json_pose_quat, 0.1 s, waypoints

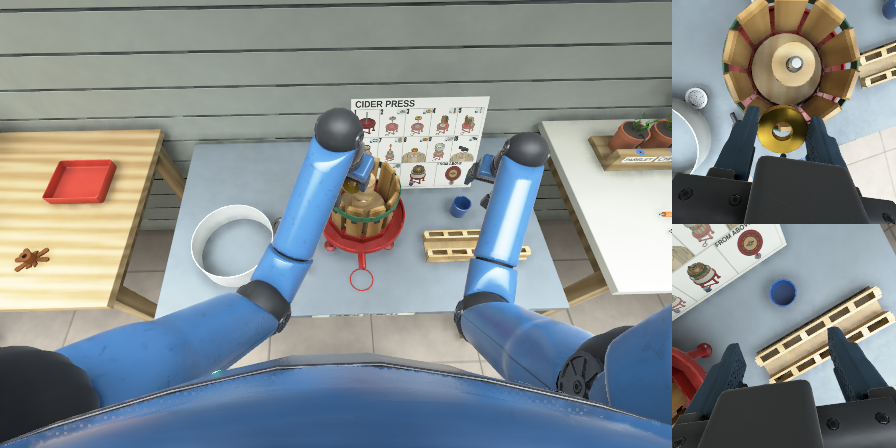R 575 -401 267, 35 -14 -93, -37 -93 0, 80. L 536 -55 349, 27 -16 -95, -50 -87 0, 46. Base. Camera 97 -2 949, 48 -2 -88, -3 -100 0
{"right": {"position": [0.575, -0.401, 0.267], "rotation": [0.036, 0.965, -0.182, 0.187], "gripper": 0.080}, "left": {"position": [0.536, -0.055, 0.349], "rotation": [0.041, 0.954, -0.255, 0.154], "gripper": 0.046}, "base": [0.000, 0.000, 0.000]}

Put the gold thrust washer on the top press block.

{"right": {"position": [0.574, -0.401, 0.269], "rotation": [0.037, 0.964, -0.180, 0.190]}, "left": {"position": [0.566, -0.076, 0.348], "rotation": [0.030, 0.959, -0.256, 0.115], "gripper": 0.036}}
